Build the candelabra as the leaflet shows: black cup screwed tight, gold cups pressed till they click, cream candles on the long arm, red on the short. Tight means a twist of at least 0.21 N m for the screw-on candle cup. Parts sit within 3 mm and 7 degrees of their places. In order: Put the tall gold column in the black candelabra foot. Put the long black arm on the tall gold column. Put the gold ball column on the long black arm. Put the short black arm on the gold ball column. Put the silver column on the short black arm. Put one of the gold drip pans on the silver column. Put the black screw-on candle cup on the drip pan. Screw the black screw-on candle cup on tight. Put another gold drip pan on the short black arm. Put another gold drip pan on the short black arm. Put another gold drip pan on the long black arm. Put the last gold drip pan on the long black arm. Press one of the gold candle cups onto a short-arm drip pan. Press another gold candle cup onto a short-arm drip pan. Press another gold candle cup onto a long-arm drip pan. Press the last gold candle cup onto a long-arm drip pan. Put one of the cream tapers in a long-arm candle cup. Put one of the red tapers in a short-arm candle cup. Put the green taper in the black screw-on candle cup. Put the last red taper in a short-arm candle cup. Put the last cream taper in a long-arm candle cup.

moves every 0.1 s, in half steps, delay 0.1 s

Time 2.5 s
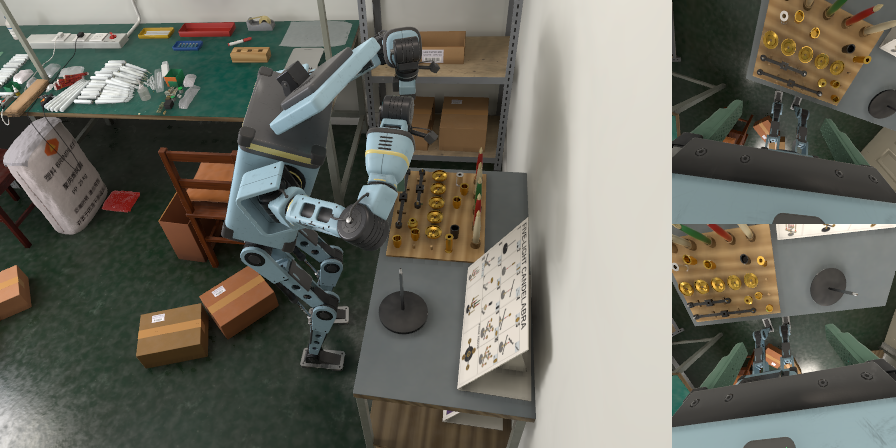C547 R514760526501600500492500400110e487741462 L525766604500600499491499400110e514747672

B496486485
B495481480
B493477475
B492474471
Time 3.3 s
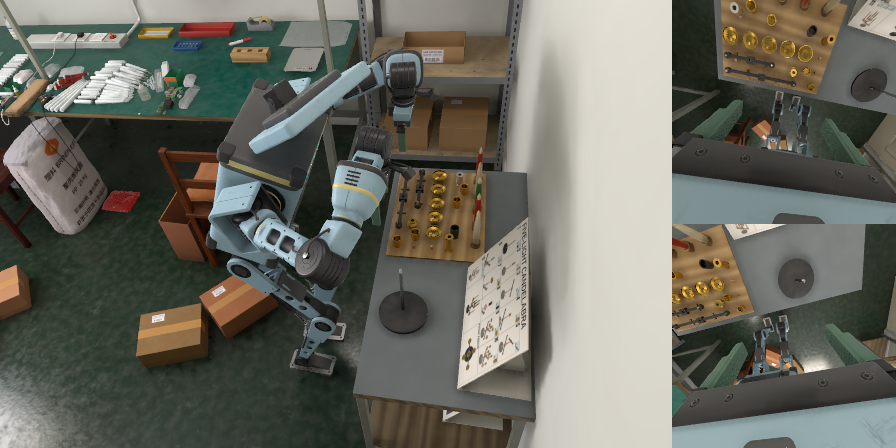C547 R498760496501600500479500402110e463741437 L520766572500600499478499403110e518747641

B489464460
B489464460
B489464460
L500500500 B489465462
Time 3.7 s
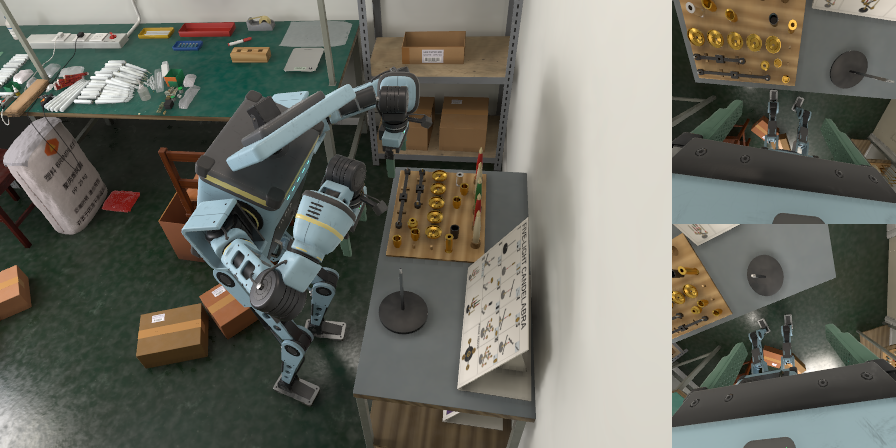C547 R481760472501600500467500406110e439741418 L512766545500600499466499406110e518747614

B490468465
B491471468
B493475472
B494479476
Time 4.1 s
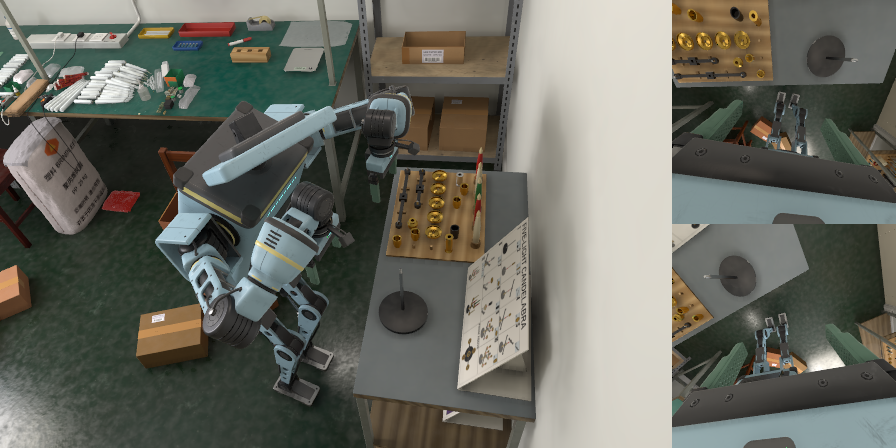C547 R463760452501600500457501410110e415741403 L501766521500600499456499410110e516747589

B495483481
B496488486
B498493492
hold
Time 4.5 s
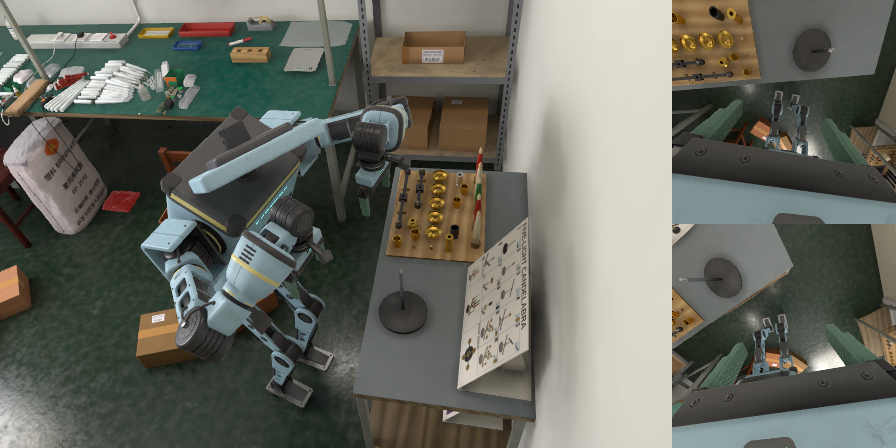C547 R452760442501600500451501413110e402741396 L494765508500600499450500413110e513747576

hold
hold
hold
hold
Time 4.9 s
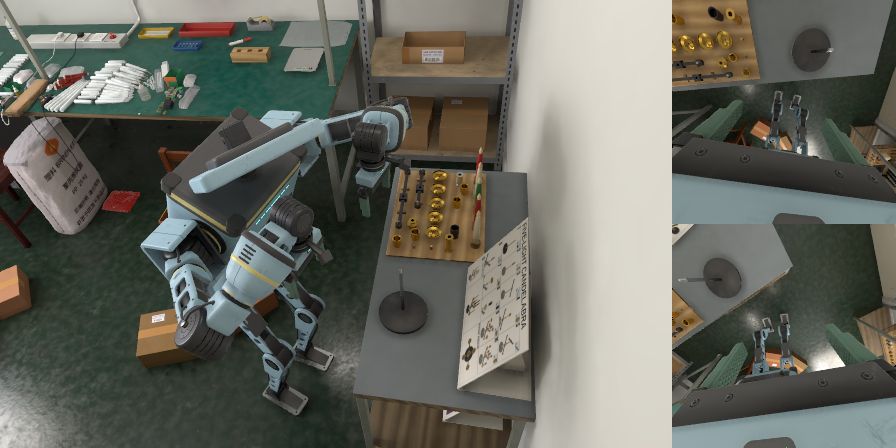C547 R452760442501600500451500413110e401741396 L495766508500600499450499413110e513747575

E503500
E521497
E550493
E584488
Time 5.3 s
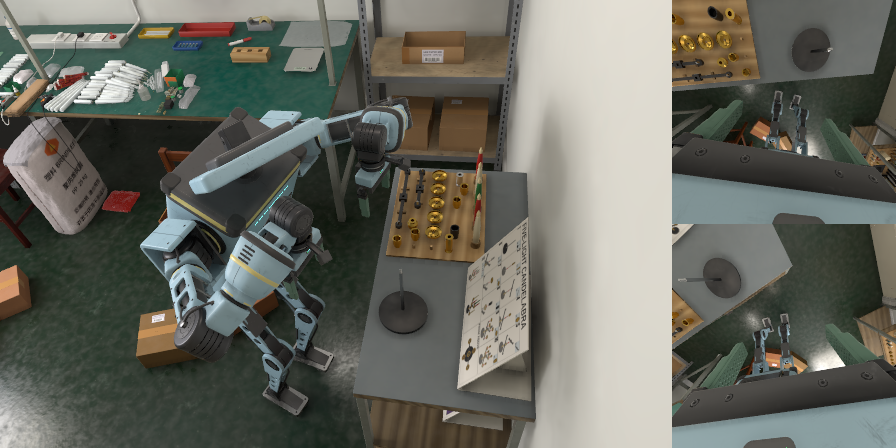C547 R452760442501600500451500413110e401741396 L495766508500600499450499413110e513747575

E614484
E635482
E644480
E641481
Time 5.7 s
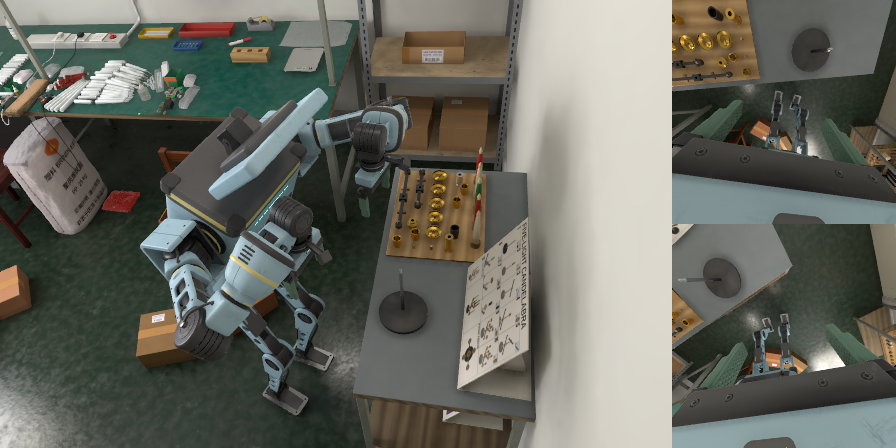C547 R452760442501600500451500413110e401741395 L495766508500600499450499413110e513747575

E625483
E597487
E561491
hold
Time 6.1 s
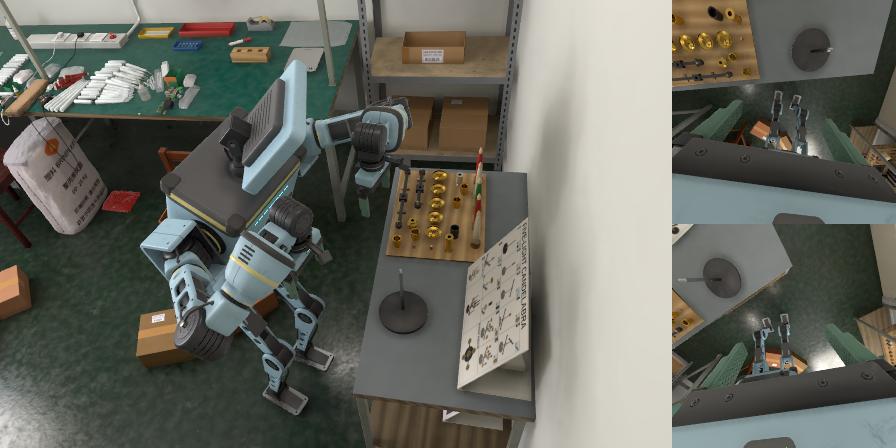C547 R452760442501600500451500413110e401741396 L495766508500600499450499413110e513747575

hold
hold
hold
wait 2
R493500489500502500500e482492496 L507506505
